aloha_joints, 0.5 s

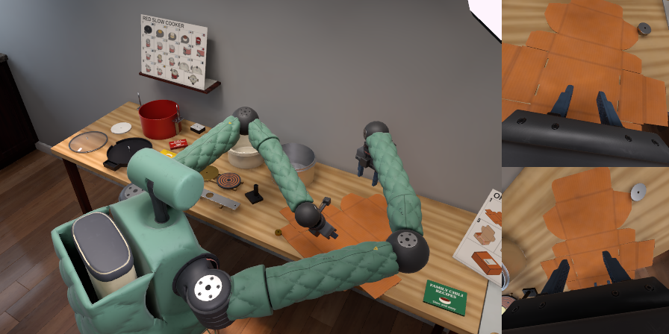R joints 103 31 -91 86 100 -96 56, 863 -103 246, 0 0 -100, 0 -100 0, 62. L joints 101 16 -103 121 56 -87 109, 657 -129 98, 61 -1 -79, -1 -100 0, 44. Torso joints 596. Base. Camera -215 -872 1289, 45 65 -62, 81 -58 -2
[1.759, 0.274, -1.799, 2.105, 0.986, -1.515, 1.895, 0.40, 1.799, 0.544, -1.593, 1.508, 1.750, -1.674, 0.970, 0.57, 0.596, 0.000, 0.000, 0.000]

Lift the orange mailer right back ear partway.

[1.679, 0.219, -1.866, 2.058, 0.889, -1.489, 1.934, 0.00, 1.720, 0.775, -1.638, 1.642, 1.671, -1.596, 0.873, 0.33, 0.596, 0.000, 0.000, 0.000]
